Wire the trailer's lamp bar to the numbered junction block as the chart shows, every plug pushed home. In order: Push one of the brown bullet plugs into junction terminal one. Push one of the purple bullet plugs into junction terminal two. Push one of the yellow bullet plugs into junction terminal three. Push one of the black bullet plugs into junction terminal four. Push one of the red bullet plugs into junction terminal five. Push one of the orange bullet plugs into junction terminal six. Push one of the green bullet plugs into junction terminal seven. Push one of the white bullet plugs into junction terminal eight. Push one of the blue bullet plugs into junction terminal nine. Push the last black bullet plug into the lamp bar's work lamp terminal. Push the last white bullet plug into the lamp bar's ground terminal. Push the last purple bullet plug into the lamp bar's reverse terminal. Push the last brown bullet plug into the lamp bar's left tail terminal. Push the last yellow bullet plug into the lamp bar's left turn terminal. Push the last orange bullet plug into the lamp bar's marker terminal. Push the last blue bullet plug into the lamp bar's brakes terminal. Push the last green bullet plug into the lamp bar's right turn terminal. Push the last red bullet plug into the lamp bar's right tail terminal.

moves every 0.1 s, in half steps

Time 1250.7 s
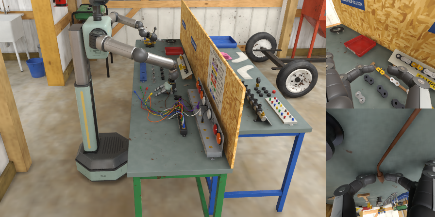C529 R510759779483588544403491480015t500482628i523600631m500515631r477602629e461660719 L497705954570547554562500421025t500523629i523398629m500480631r477397629e385650963

Rt500502501m500495500
R494504499t500502501m500494500
Rt500503501m500499500
Rt500502499i500502498m500493496r500500501
R494500499t500511493i500499500m500479485r500495504
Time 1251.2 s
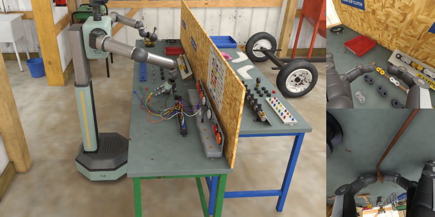C529 R510760779483588544403491480009t500484628i523600631m500511631r477603629e461660719 L497705954570547554562500421025t500523629i523398629m500480631r477397629e385650963

R494496499t500519487i500496503m500469473r500494505
R496486499t500521485i500494505m500468470r500492507
R498476499t500520487i500493505m500469474r500494505
R498466499t500517490i500495504m500473479r500495503
R498460499t500513492i500495503m500477483r500495503
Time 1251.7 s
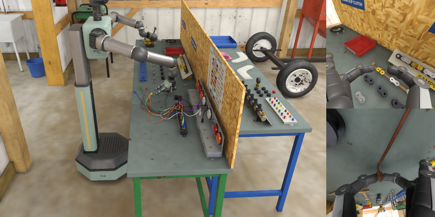C529 R509754779482588544403490480007t500485628i523591639m500510632r477589640e460657718 L497705954570547554562500421025t500523629i523398629m500480631r477397629e385650963

R498452499t500510494i500494503m500481487r500497502e499470494
R498450499i500496503r500501499e499468494
R498468499i500495503
hold
Ri500502499
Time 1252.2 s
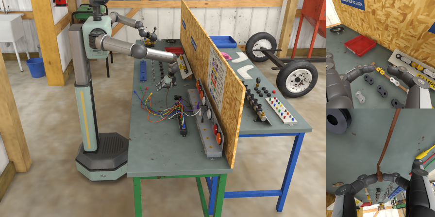C529 R509746779482588544403490480007t500485628i523581645m500510632r477583644e460652716 L497705954570547554562500421025t500523629i523398629m500480631r477397629e385650963

hold
R498494499
R498468499496494493500
R498442499494488483500
R496434499496484476500
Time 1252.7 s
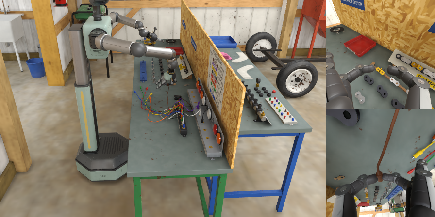C529 R509739779487590541403498474007t500485628i523587641m500510632r477583644e458648713 L497705954570547554562500421025t500523629i523398629m500480631r477397629e385650963

R495438497500480473500
R497446497501478471500
R500450498503480470500
R499456496503482470500
R501456496503482469500
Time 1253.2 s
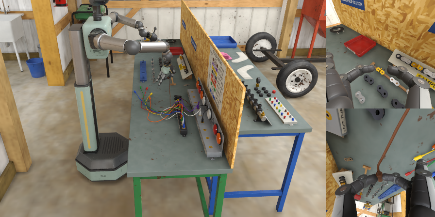C529 R510725778505591541413524457007t500485628i523587641m500510632r477583644e451641703 L497705953570547554562500421025t500523629i523398629m500480631r477397629e385650963

R506454492502484467500
R515454486500488465500
R526464479494492466500
R539474474490494467500
R546488471488496468500
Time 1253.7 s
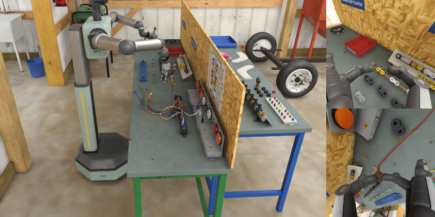C529 R518715773530587539429547448007t500485628i523587641m500510632r477583644e443638695 L497704953570547554562500421025t500523629i523398629m500480631r477397629e385650963

R550496468484498467500e495496495
R549500466480500468500t500512493m500479485r500506496e500496500
R548498468481500470500e503496503
R546500469479500470500t500510494m500481486e505502505
R546498469477500471500r500505497
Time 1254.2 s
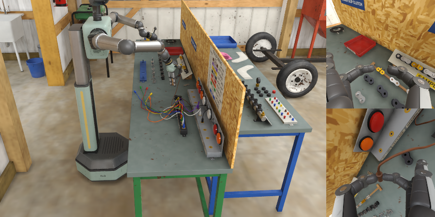C529 R532716765554581523445555438007t500485628i523587641m500510632r477584643e443638695 L497704953570547554562500421025t500523629i523398629m500480631r477397629e385650963

R546498469475502473500t500511493m500479484
R546500471474502475500
R545500473472502476500t500514491m500476481
R545500471472504476500t500511493i500501499m500479484
R545498473470506478500t500515491m500475481
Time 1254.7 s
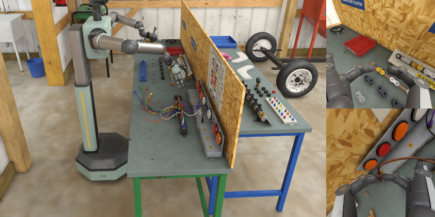C529 R546716756572570502455549425007t500485628i523586642m500510631r477588641e447639699 L497705953570547554562500421025t500523629i523398629m500480631r477397629e385650963

R545498471469506481500t500517489m500472478
R545504473469508483500t500515491m500475481
R544510475468508485500i500503498
R536522479467510489500m500474481
R527532483466512494500
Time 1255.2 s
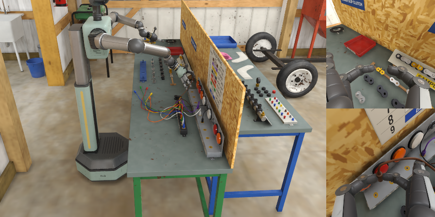C529 R558720749579557477454530417007t500485629i523584643m500510632r477588641e456641710 L497705953570547554562500421025t500523629i523398629m500480631r477397629e385650963

R517542492465512500500t500513492m500477484
R508546498466510502500t500516490m500474480
R502554500465508500500t500518488i500504497m500471476e536544582
R498560500469506497500t500520487m500469473e529550578
R496558501481502496500t500517489i500503498m500472478r500499500e515546556
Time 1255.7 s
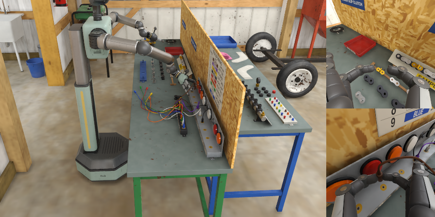C529 R560735748576546455448504415007t500485629i523583643m500510632r477588641e466651730 L497705954570547554562500421025t500523629i523398629m500480631r477397629e385649963

R496550499491500498500t500514492m500476483r500498501
R497528497496500499500t500512493m500479485r500499500
R497508497i500505497r500503498
hold
hold
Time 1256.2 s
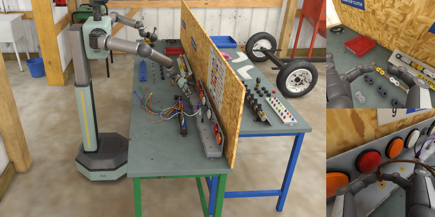C529 R560740748577544454447502415007t500485629i523586642m500510632r477584643e467656735 L497705954570547554562500421025t500523629i523398629m500480631r477397629e385650963

hold
R497514497
R497528495
R497530497
R497526497
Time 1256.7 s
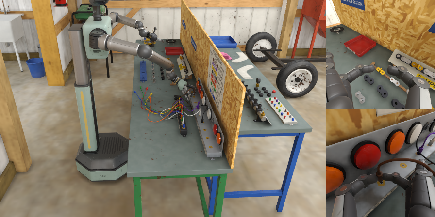C529 R560745748577544454447502415007t500485629i523587641m500510632r477584643e467659736 L497705954570547554562500421025t500523629i523398629m500480631r477397629e385650963

R497520497
R498512499
R498506499
R498508499t500515491m500475482r500504497
Rt500517489i500502499m500472478
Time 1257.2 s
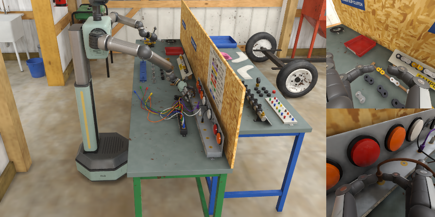C529 R560748748577544453447502415007t500485629i523587641m500510632r477584643e467661737 L497704954570547554562500421025t500523629i523398629m500480631r477397629e385650963

R498510499t500519487m500470474
Rt500521485m500467470
Rt500523483m500465467
Rt500524482m500464465
hold
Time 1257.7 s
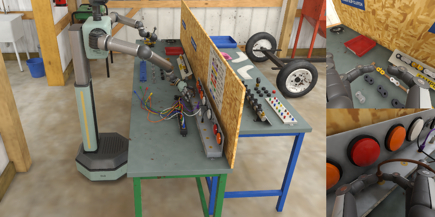C529 R560748748577544454447502415007t500486629i523589640m500510632r477584643e467661737 L497705954570547554562500421025t500523629i523398629m500480631r477397629e385650963

hold
R498504499
R498500499
R497496497
R497494495t500524481m500463463
